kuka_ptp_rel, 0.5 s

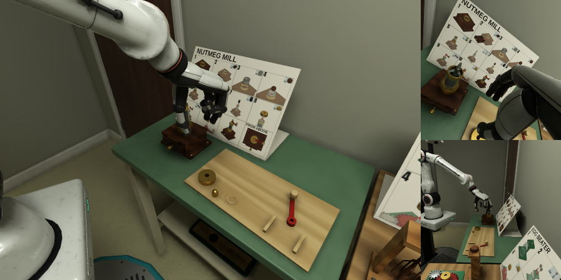R joints -10 -11 130 6 29 -28, 521 125 170, -1 0 -100, 94 34 -1, 66, tips 21 23 177, 34 110 178, 9 110 177, -14 57 94, -30 55 85. Torso joints 453. Base. Camera 330 -362 513, 33 72 -61, 90 -43 -2

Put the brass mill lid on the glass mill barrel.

PTP_REL {A1 10.83, A2 5.45, A3 0.38, A4 26.24, A5 7.93, A6 -50.01}
